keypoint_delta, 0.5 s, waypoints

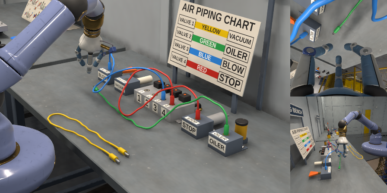R -204 598 1672, -13 94 33, -83 8 -56, 36, tips 0 -26 146, 22 13 147, -23 13 147. Base. Camera 714, 1 40 92, 100 -1 0

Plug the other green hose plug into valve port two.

R517563530505516462498504474t500500501i500500500m499499501 B500500500
